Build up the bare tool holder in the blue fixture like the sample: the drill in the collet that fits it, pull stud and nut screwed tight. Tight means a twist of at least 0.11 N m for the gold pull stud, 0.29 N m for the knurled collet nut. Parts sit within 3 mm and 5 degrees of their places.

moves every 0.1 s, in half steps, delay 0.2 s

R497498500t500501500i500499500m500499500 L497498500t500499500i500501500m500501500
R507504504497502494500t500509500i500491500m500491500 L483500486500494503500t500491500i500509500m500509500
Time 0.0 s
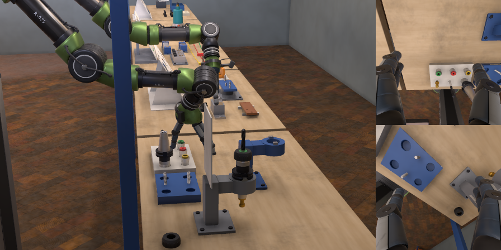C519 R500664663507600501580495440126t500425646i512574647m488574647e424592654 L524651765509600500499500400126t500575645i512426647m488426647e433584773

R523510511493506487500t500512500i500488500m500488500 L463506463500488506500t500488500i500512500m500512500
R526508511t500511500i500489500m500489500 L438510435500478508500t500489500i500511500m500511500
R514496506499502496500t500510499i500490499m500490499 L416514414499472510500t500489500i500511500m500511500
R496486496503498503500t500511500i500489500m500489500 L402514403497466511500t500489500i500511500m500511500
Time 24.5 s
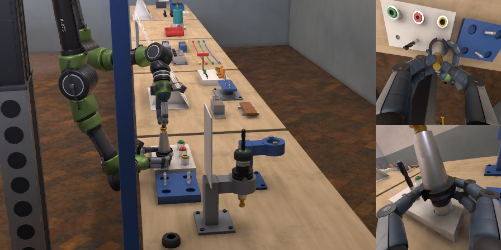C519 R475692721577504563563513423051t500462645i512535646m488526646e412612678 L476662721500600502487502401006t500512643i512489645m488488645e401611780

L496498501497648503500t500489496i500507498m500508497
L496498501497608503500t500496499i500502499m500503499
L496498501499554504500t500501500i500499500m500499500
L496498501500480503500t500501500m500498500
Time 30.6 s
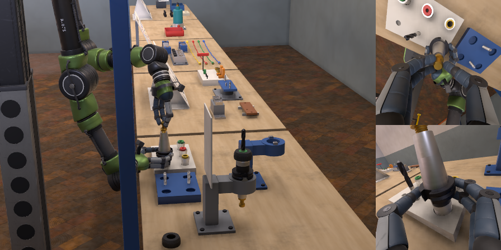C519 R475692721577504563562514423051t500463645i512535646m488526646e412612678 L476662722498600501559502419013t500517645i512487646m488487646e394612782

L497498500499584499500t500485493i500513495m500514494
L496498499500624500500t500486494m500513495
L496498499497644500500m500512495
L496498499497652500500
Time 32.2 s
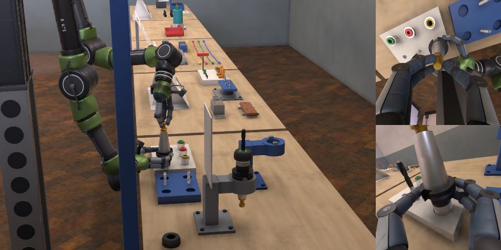C519 R475692721577504563562514423051t500463645i512535646m488526646e412612678 L476662721499600502496502400012t500516644i512488645m488487646e403611779

L501496499496354496500t500504502i500498501m500498501
L501496499496394496500t500493498i500505499m500506498
L500496497496448496500t500482492i500513495m500515494
L500496497497522497500t500473486i500520491m500521490
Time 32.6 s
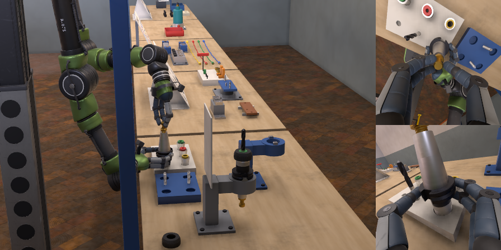C519 R475692721577504563562514423051t500463645i512535646m488526646e412612678 L476662722498600501559502419013t500517645i512488645m488487646e394612782

L497498500499584499500t500479489i500517492m500518492
L497498500499624499500t500481491m500516493
L496496499499644499500t500483492i500515494m500514494
L496496499497650500500t500484493i500514494m500513495
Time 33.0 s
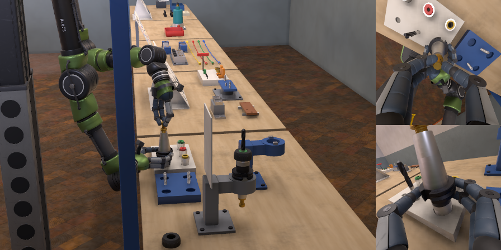C519 R475692721577504563562514423051t500463645i512535646m488526646e412612678 L476662721499600501536502407006t500513643i512490645m488491645e396612782

L496496499497654500500t500485494i500513495m500512495
L494496500497654503500t500486494i500512495
L496496501497646503500t500489495i500509496m500509496
L496496501497606503500t500496499i500503499m500503499
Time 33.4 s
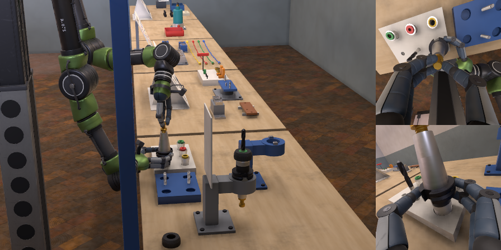C519 R475692721577504563562514423051t500463645i512535646m488526646e412612678 L476662721501600502456502410006t500514643i512490645m488490645e406610777

L497498500497552503500t500501500i500499500m500499500
L497498500499478501500t500502500i500499500m500498500
L499498499500416500500m500499500
L499500499500374500500
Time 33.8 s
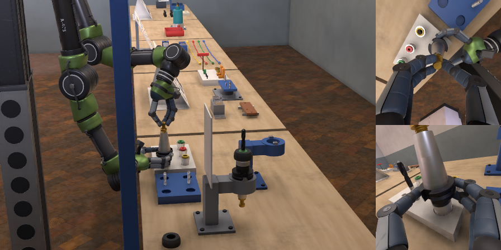C519 R475692721577504563562514423051t500463645i512535646m488526646e412612678 L476662721500600500429500430011t500516644i512488646m488488646e412608774

L499498499500356500500
L497498500499350499500
L500498500499348499500m500502499
L500498500497346497500
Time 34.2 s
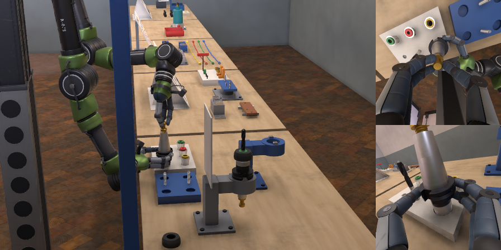C519 R475692721577504563562514423051t500463645i512535646m488526646e412612678 L476662721499600502486502401011t500516644i512488646m488487646e403611779

L501496499496354496500t500504502i500498501m500499501
L501496499496396496500t500494498i500505498m500505498
L500496497497450494500t500483493i500514495m500513495
L499496499499522496500t500475487i500520491m500520491
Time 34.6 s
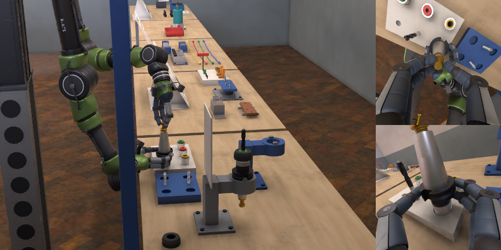C519 R475692721577504563562514423051t500463645i512535646m488526646e412612678 L476662721499600501562501422010t500516644i512489645m488489645e394612782

L497498500500582497500t500480490i500517492m500517492
L497498500500624500500t500485494i500514494m500513495
L496496499497644500500t500490497i500509497m500509497
L496496499496650501500t500489496i500510496m500510496
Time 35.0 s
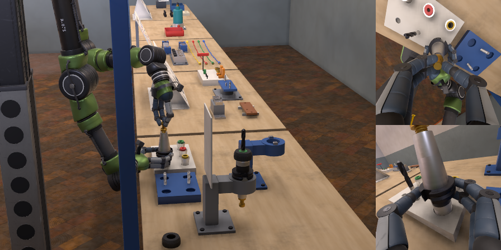C519 R475692721577504563562514423051t500463645i512535646m488526646e412612678 L476662721500600502536502407006t500514643i512491645m488491645e396612782

L496496499496646501500t500487495
L496496499496608501500t500486494i500511495m500511495
Lt500488495m500510496
L496496499499526501500t500491497i500508497m500508497
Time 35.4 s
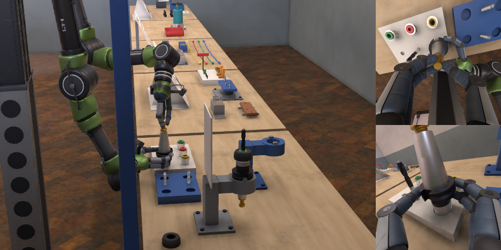C519 R475692721577504563562514423051t500463645i512535646m488526646e412612678 L476662721500600501461501408006t500514643i512490645m488490645e406610777

Lt500494498i500506498m500505498
L497498500t500495498
Rt500530492i500471492m500476491 Lt500495498i500505497m500505498
Lm500505498
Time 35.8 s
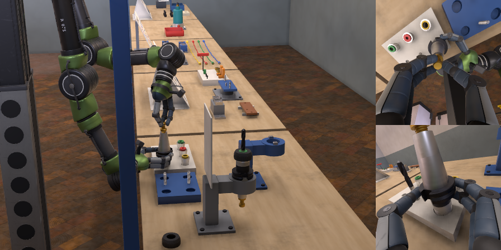C519 R475692721577504563562514423051t500463645i512535646m488526646e412612678 L475662721500600500451500413007t500515644i512490646m488490646e408609776

L499498501500508500500t500496499i500505498
L496498501500546500500
L496498501500584500500i500504499m500504499
L497498500500578500500t500499499i500502499m500501499
L499500499500542500500t500501500i500499500m500499500
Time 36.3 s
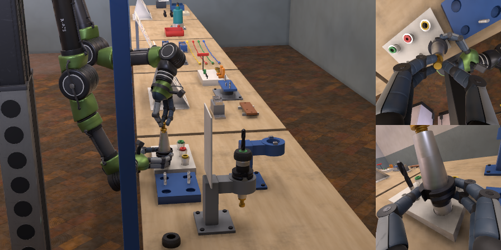C519 R475692721577504563562514423051t500463645i512535646m488526646e412612678 L476662721500600500441500419008t500515644i512489646m488490646e410608775

L499500499500474500500t500502500i500498500m500498500
L500500500500416500500
L499500501500376500500
L500498500499356499500
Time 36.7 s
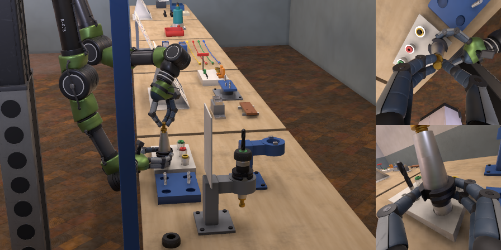C519 R475692721577503563562514423051t500462645i512535646m488526646e412612678 L476662721500600501429501430011t500516644i512488646m488488646e411608774

L499498499499350499500
L500498500497348497500t500498500
L500496500497348497500
L500496500496356496500t500499501m500499500
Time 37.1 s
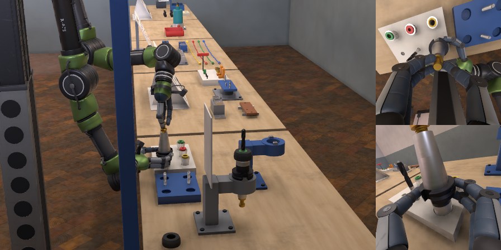C519 R475692721577504563562514423051t500463645i512535646m488526646e412612678 L476662721499600502507502400012t500517644i512487646m488486646e400611780

L501496499496396496500t500499500i500502500m500502500
L500496497496450496500t500490496i500508497m500509497
L499498499499522499500t500483492i500514494m500515494
L497498500500582500500i500514494
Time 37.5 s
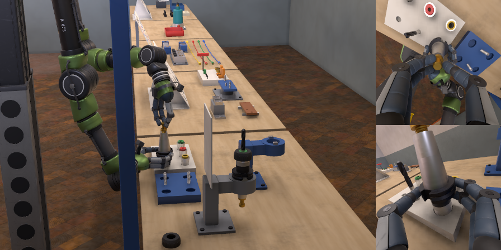C519 R475692721577504563562514423051t500463645i512535646m488526646e412612678 L476662721499600500564501423010t500514644i512488646m488487646e394612782

L496498499500624500500t500487494
L496496499499644499500t500488495i500510496m500512495
L496496499497652500500t500489496m500511496
L494496500496654501500i500509497m500510496
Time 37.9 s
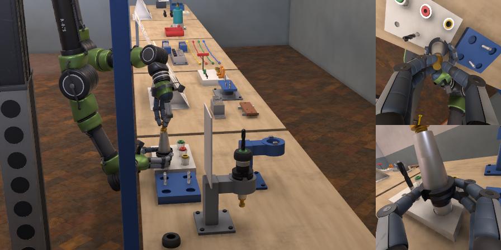C519 R475692721577504563563514423051t500462645i512535646m488526646e412612678 L476662721499600502517502401006t500513643i512490645m488489646e399612780

L494496500496654501500t500490496i500508497
L496496501497646503500t500492497i500506498m500507497
L496496501497606503500t500497499i500502499m500503499
L497498500500552503500t500501500i500499500m500499500
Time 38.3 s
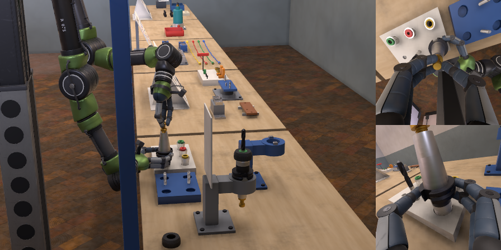C519 R475692721577504563562514423051t500462645i512535646m488526646e412612678 L476662721501600501447501415007t500513644i512490645m488489646e409609775

L497498500500478503500t500502500i500498500m500498500
L499498501501416501500t500502500
L499498501500376500500
L499498501499356499500
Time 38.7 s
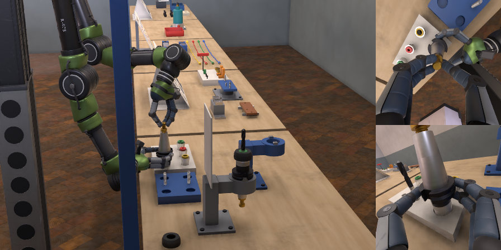C519 R475692721577504563562514423051t500462645i512535646m488526646e412612678 L476662721500600501434501425011t500516644i512488646m488486646e411608774

L500498500499350499500
L500498500499348499500
L500498500497348497500
L500498500497356497500t500499502i500499501m500501501
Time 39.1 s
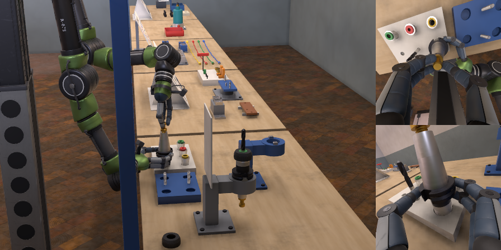C519 R475692721577504563562514423051t500462645i512535646m488526646e412612678 L476662721499600502496502400012t500516644i512488646m488486646e400611780

L500498497497396494500t500498500i500502500m500502500
L500496497497448494500t500488495i500510496m500510496
L499498499499522496500t500481490i500517493m500516493
L497498500500582500500t500485493i500514494m500513494
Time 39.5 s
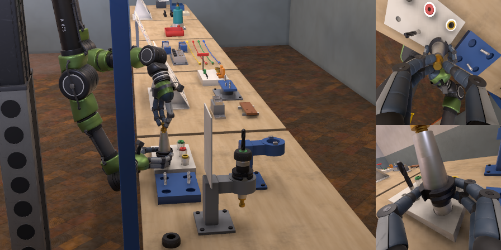C519 R475692721577504563562514423051t500463645i512535646m488526646e412612678 L476662721499600500564501423009t500514644i512488646m488487646e394612782

L497496500500624500500t500488495m500512496
L496496499497644500500t500491497i500509497m500509497
L496496499497652500500t500493498i500506498m500507498
L496496499496654501500t500492497i500507497m500507497
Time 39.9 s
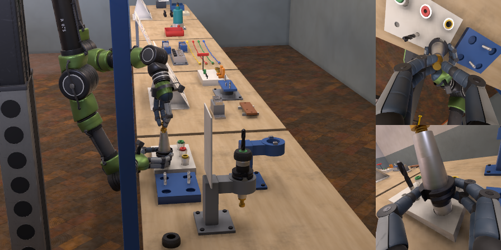C519 R475692721577504563563514423051t500462645i512535646m488526646e412612678 L476663721499600502527502404006t500513643i512490645m488489646e398612781

L494496500497654503500
L496496501497646503500t500493498i500506498m500506498
L496496501497606503500t500498499i500502499m500502499
L497498500499552501500t500501500i500499500m500499500
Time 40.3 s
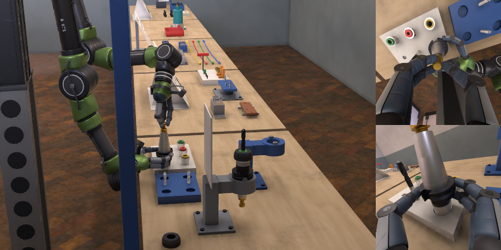C519 R475692721577504563562514423051t500462645i512535646m488526646e412612678 L476663721501600501447501415007t500514644i512490646m488489646e410609775

L497498500501478501500t500502500i500498500m500498500
L499498501501416501500t500502500i500498500m500498500
L499498501500376500500
L499498501500358500500t500501500
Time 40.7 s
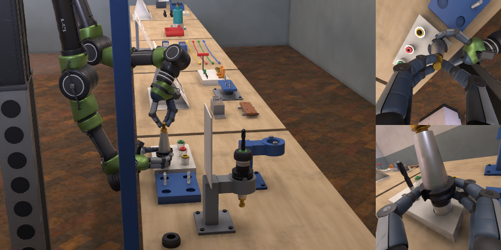C519 R475692721577504563562514423051t500462645i512535646m488526646e412612678 L476662721500600501434501425012t500516644i512488646m488486646e411608774

L499498499499350499500
L500498500499348499500t500499500
L500498500497348497500t500499500i500497500m500498500
L500498500496356496500t500499501i500500501m500502500
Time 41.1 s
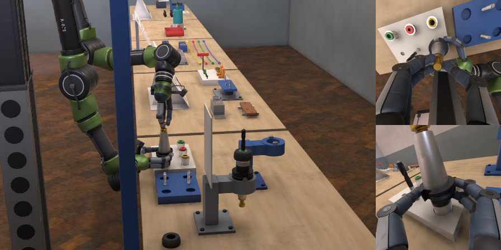C519 R475692721577504563562514423051t500462645i512535646m488526646e412612678 L476663721499600502496502400013t500517644i512487646m488485646e400611780

L500496500497396494500t500499500i500502500
L500496497497450494500t500490496i500510497m500509497
L499498499500522497500t500481491i500517493m500516494
L497500500500582500500t500483492
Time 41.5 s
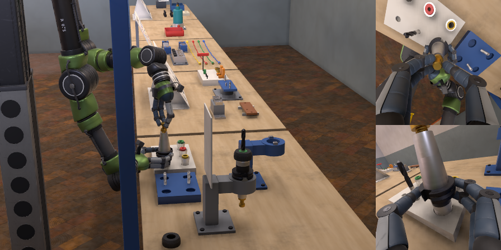C519 R475692721577504563562514423051t500463645i512535646m488526646e412612678 L476662721499600501562501422012t500516645i512487647m488486646e394612782

L497498500500624500500t500487494i500513494m500513494
L496498499497636500500t500488496i500511496m500511496
L496496499496606499500t500490496i500509496m500509496
Li500508497m500509497
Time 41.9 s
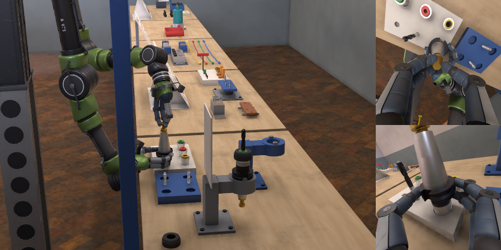C519 R475692721577504563562514423051t500462645i512535646m488526646e412612678 L476663721500600502518502402006t500513643i512490646m488489646e398612781

L497498500497528500500t500491497m500508497
Lt500492497i500507497m500507497
Lt500493497
L499498499t500494498i500506498m500506498
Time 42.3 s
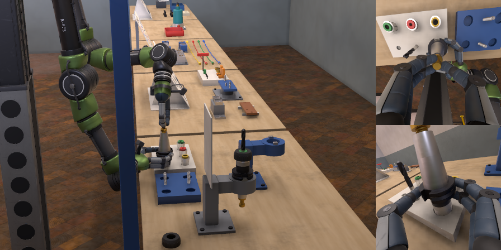C519 R475692721577504563562514423051t500463645i512535646m488526646e412612678 L476662721500600500491500400007t500513644i512490646m488488646e401611779

L499498499500508500500
L497498500500546500500
L496498501500592500500t500496499i500505498m500505498
L497498503500626500500m500506498
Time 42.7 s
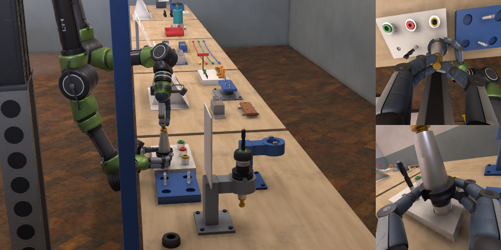C519 R475692721577504563562514423051t500463645i512535646m488526646e412612678 L476662721500600500484500401008t500513644i512489646m488488646e402611779

L496498501499636501500i500504498m500504498
L496498501500602503500t500498499i500501499m500501499
L494498500500552503500t500500499i500499500m500499500
L497498500500478500500t500502500i500498500m500498500
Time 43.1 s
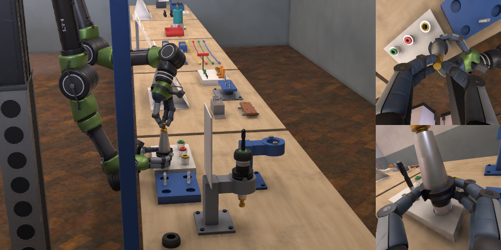C519 R475692721577504563562514423051t500462645i512535646m488526646e412612678 L476662721501600500428501431008t500514644i512489646m488488646e412608774

L497498500500418500500t500503500i500498500m500497500
L499498501500376500500t500502500i500498500m500498500
L499498501500358500500
L500498500499350499500t500499500i500497500m500499500
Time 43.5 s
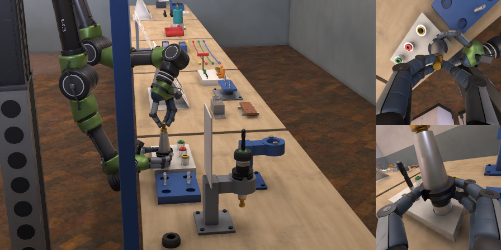C519 R475692721577504563562514423051t500462645i512535646m488526646e412612678 L476662721500600501449501414014t500517644i512487646m488484646e408609776

L500498500499348499500t500500501i500497500
L500498500497348497500t500501501i500497500m500499500
L500498500496356496500t500499501i500503500m500503500
L500498497496396496500t500498500i500503500m500502500
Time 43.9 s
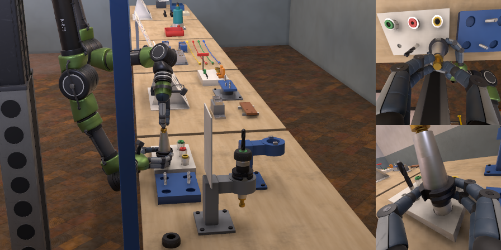C519 R475692721577504563562514423051t500462645i512535646m488526646e412612678 L476663721498600502527503404016t500517645i512484646m488484646e398612781

L500496497497450494500t500489496i500509497m500509497
L499496499499524496500t500498499i500502499m500501499
L497498500501584499500t500492497i500507498m500506498
L497498500500624500500t500490496i500509497m500508497
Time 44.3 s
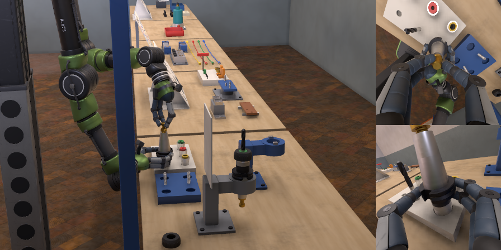C519 R475692721577504563562514423051t500462645i512535646m488526646e412612678 L476662721500600500561501421009t500513644i512487646m488487646e394612782

L496498499499644501500t500488495i500510496m500509497
L496498499497650500500t500487494m500509497
L494498500496654501500
L496496501496654501500t500488495i500508497
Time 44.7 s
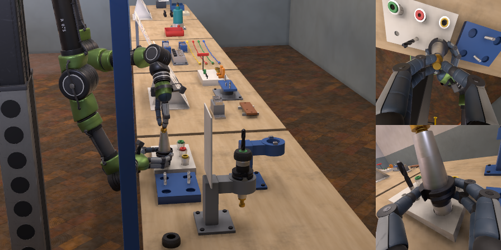C519 R475692721577504563562514423051t500462645i512535646m488526646e412612678 L476663721500600502496502400007t500513644i512489645m488488645e401611779

L496496501497646503500t500492497i500506498m500506498
L496496501499606504500t500497499i500502499m500502499
L497498500500552503500t500501500i500499500m500499500
L497498500500478503500t500502500i500498500m500498500
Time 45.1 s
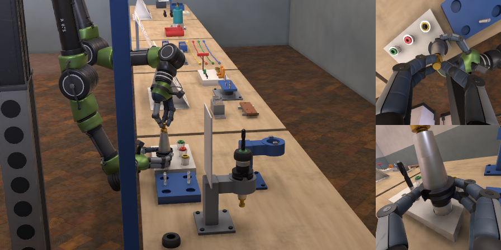C519 R475692721577504563562514423051t500462645i512535646m488526646e412612678 L476663721501600500433501426007t500513644i512489646m488488645e412608774

L499498501500418500500
L499498501500376500500
L499498501500358500500
L500498500499350499500
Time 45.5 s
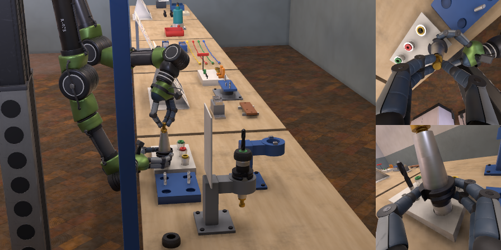C519 R475692721577504563562514423051t500462645i512535646m488526646e412612678 L476663721500600501448501414012t500515644i512487646m488485646e408609776

L500498500499348499500
L500498500497348497500
L500498500497356497500t500503501i500500501m500502501
L500498500497396494500t500494498i500505499m500505499
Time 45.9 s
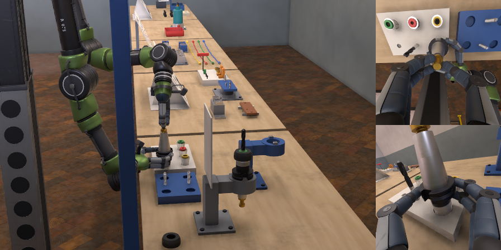C519 R475692721577504563562514423051t500462645i512535646m488526646e412612678 L476663721498600502527502404012t500515644i512487646m488485646e398612781

L500496497497450494500t500484493i500512495m500512495
L499498499499524496500t500477488i500518492m500517492
L497498500500584500500t500482491i500516493m500515493
L496496499500624500500t500484493i500515494m500514494
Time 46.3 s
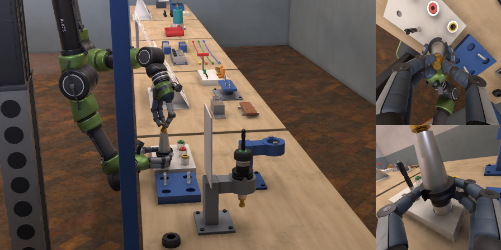C519 R475692721577504563563514423051t500462645i512535646m488526646e412612678 L476663721500600501561501421006t500512643i512489645m488488645e394612782

L496496499497644500500t500485494i500513495m500513495
L496496499497650500500t500486494i500512495m500512495
L494496500496654501500t500486494i500511495m500511496
L496496501497654503500t500487495i500510496m500510496
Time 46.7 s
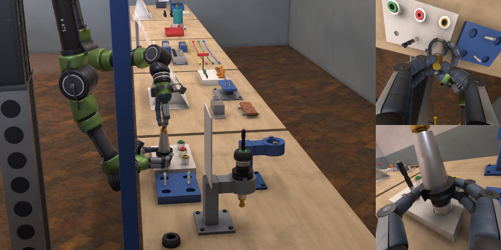C519 R475692721577504563562514423051t500462645i512535646m488526646e412612678 L476663721500600502507502400006t500512643i512490645m488489645e401611779

L496496501497646503500t500491496i500507497m500507497
L496496501497606503500t500497499i500503499m500503499
L497496500499552501500t500501500i500499500m500499500
L497498500500478503500t500502500i500498500m500498500
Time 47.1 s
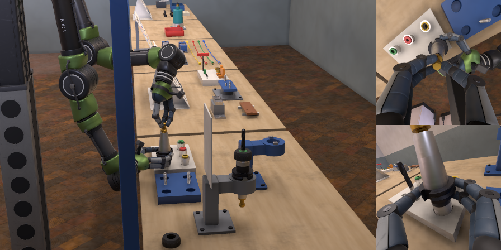C519 R475692721577504563562514423051t500462645i512535646m488526646e412612678 L476663721501600501433501426007t500513643i512489645m488488645e412608774

L499498501501418501500
L499498501500376500500
L499498501500358500500
L500498500499352499500
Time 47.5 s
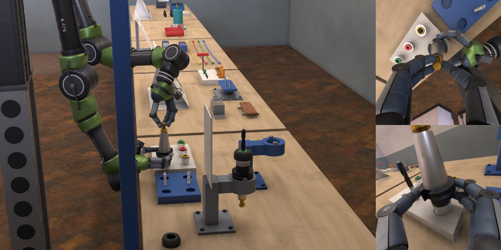C519 R475692721577504563562514423051t500462645i512535646m488526646e412612678 L476663721500600501449501414012t500515644i512487646m488486646e408609776

L500498500499348499500
L500498500497348497500
L500498500499356496500t500504502i500500501m500501501
L500496500497396494500t500494498i500505498m500505498
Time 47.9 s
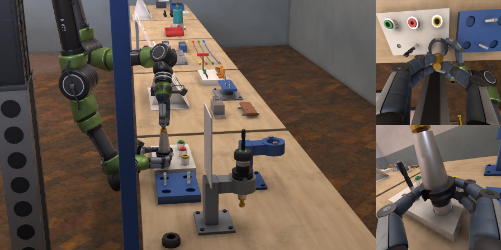C519 R475692721577504563562514423051t500462645i512535646m488526646e412612678 L476663721498600502528502404012t500516644i512487646m488486646e398612781

L500496497497450494500t500484493i500513495m500513495
L497498497497524497500t500476487i500519491m500518491
L496498499500584500500t500481490i500517492m500516493
L496496499500624500500t500483492i500515493
